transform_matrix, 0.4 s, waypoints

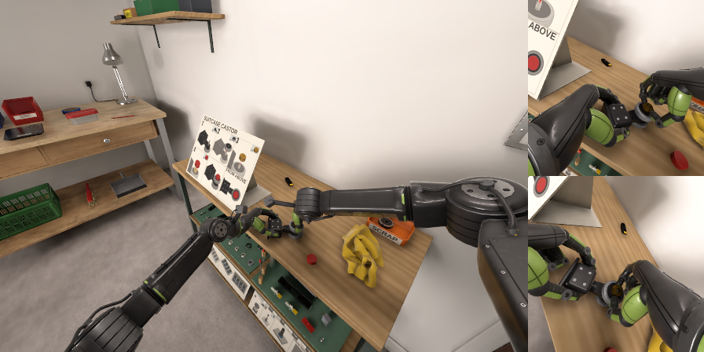R 587 -129 42, -1 1 -100, 98 -19 -1, 11, tips 17 28 106, 18 65 106, 6 44 66, -10 41 59, -21 40 54. L 595 -56 29, -7 -82 -56, -99 11 -3, 45, tips 20 -17 124, 25 -78 125, 8 -77 125, -10 -43 56, -22 -41 51. Base. Camera 108 -3 574, 83 -2 -56, -3 -100 0
right matrix: 0.192 0.981 -0.007 0.587 0.981 -0.192 0.006 -0.129 0.005 -0.008 -1.000 0.042; gripper: 0.011; thumb: 0.017 0.028 0.106; index: 0.018 0.065 0.106; middle: 0.006 0.044 0.066; ring: -0.010 0.041 0.059; little: -0.021 0.040 0.054
left matrix: -0.090 -0.993 -0.073 0.595 -0.554 0.111 -0.825 -0.056 0.827 -0.034 -0.561 0.029; gripper: 0.045; thumb: 0.020 -0.017 0.124; index: 0.025 -0.078 0.125; middle: 0.008 -0.077 0.125; ring: -0.010 -0.043 0.056; little: -0.022 -0.041 0.051
base: 0.000 0.000 0.000

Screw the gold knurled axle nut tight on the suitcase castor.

right matrix: -0.302 0.953 -0.002 0.588 0.953 0.302 0.009 -0.129 0.009 0.000 -1.000 0.041; gripper: 0.000; thumb: 0.021 0.057 0.090; index: 0.024 0.040 0.091; middle: 0.006 0.043 0.069; ring: -0.009 0.040 0.061; little: -0.021 0.040 0.056
left matrix: -0.072 -0.993 -0.091 0.591 -0.570 0.116 -0.814 -0.055 0.819 -0.006 -0.574 0.013; gripper: 0.030; thumb: 0.022 -0.070 0.099; index: 0.021 -0.047 0.116; middle: 0.005 -0.049 0.114; little: -0.021 -0.041 0.051
